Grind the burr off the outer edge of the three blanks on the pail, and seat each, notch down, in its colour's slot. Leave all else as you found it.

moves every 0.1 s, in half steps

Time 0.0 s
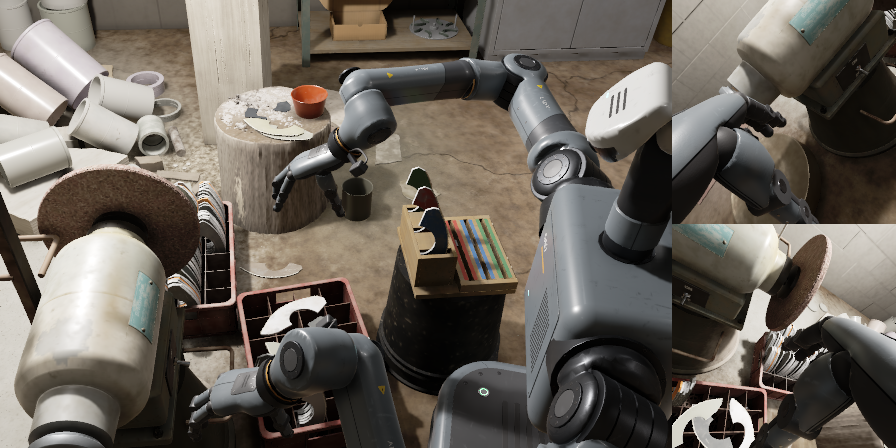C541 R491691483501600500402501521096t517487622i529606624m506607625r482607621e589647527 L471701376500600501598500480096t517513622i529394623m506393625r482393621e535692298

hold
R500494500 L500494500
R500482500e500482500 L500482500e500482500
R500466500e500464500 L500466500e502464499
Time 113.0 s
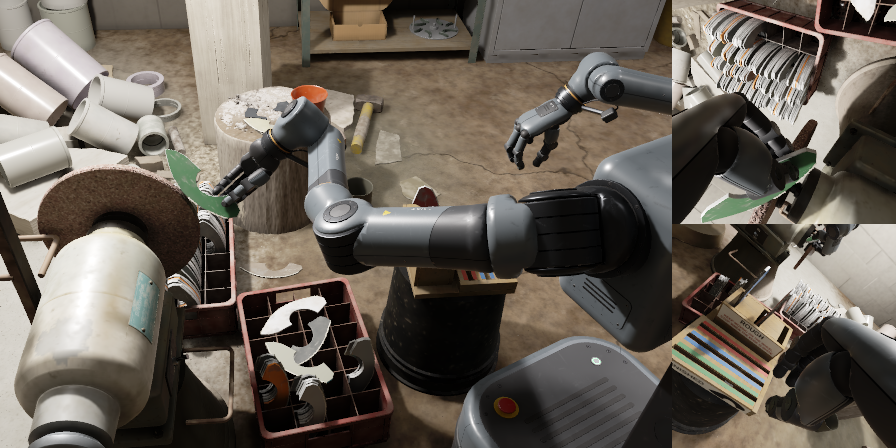C541 R606695530499600500400499490021t517528624i525565625m506566625r487540566e713653504 L450698497431539439524433430000t517463623i524448625m506446624r487452621e507656424

hold
hold
Lt506468485m500511494
hold
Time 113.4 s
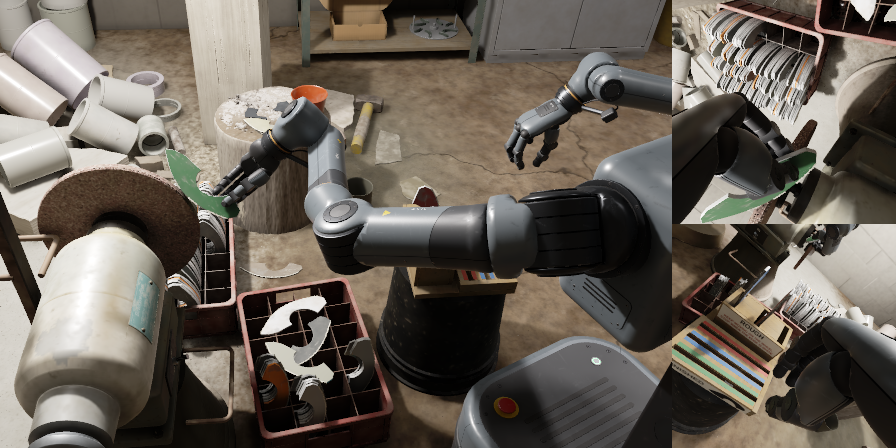C541 R606695530499600500400499490021t517528624i525565625m506566625r487540566e713653504 L450698497431539439524433430000t517462623i524448625m506446624r487452621e507656424

hold
hold
L500498500499500498500
L500498500498500497500
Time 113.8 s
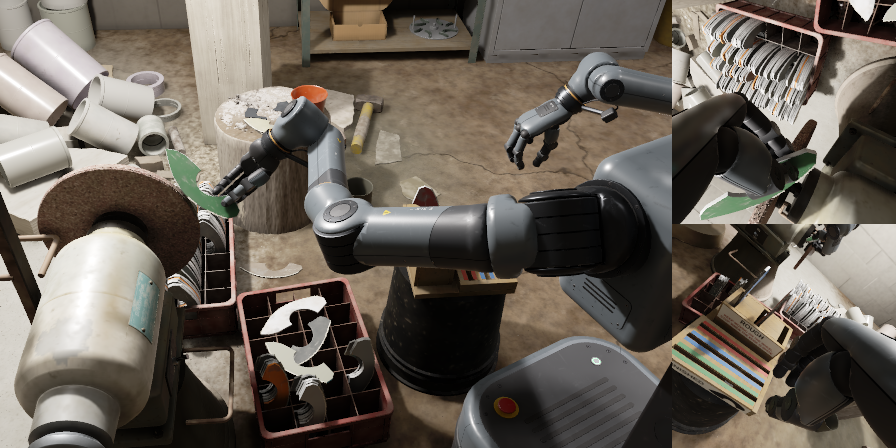C541 R606695530499600500400499490021t517528624i525565625m506566625r487540566e713653504 L450697497431539439523432430000t517462623i524448625m506446624r487452621e507656424

hold
L500500500
hold
hold
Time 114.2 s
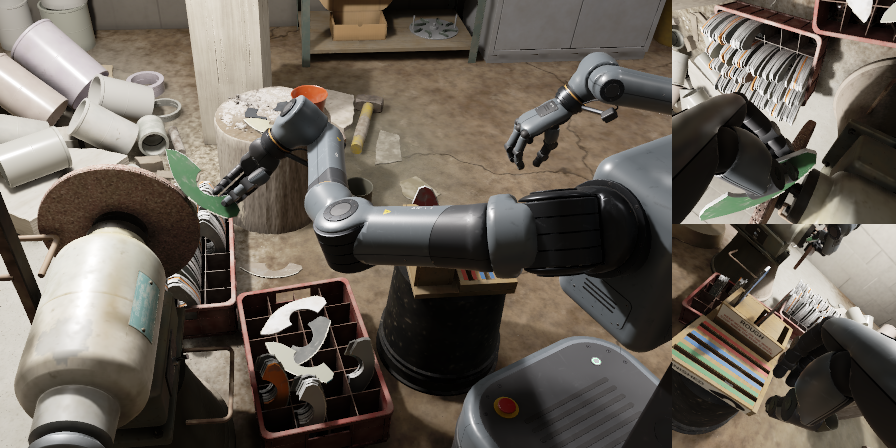C541 R606695530499600500400499490021t517528624i525565625m506566625r487540566e713653504 L450697497431539439523432431000t517462623i524448625m506446624r487452621e507656425

hold
hold
hold
hold
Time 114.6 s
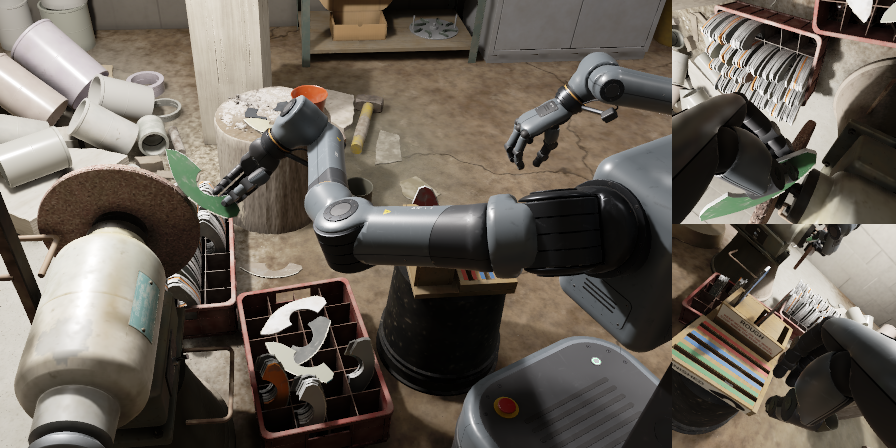C541 R606695530499600500400499490021t517528624i525565625m506566625r487540566e713653504 L450697497431539439523432431000t517462623i524448625m506446624r487452621e507656425

hold
hold
hold
hold
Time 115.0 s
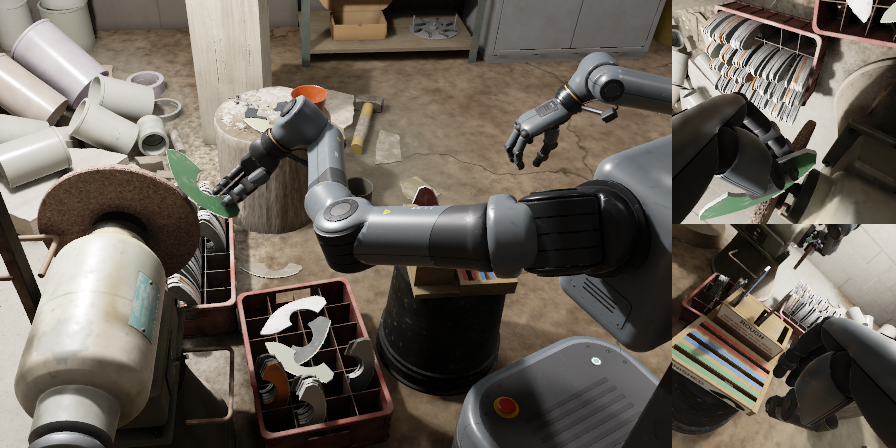C541 R606695530499600500400499490021t517528624i525565625m506566625r487540566e713653504 L450697497431539439523432431000t517463623i524448625m506446624r487452621e507656425

hold
hold
hold
hold
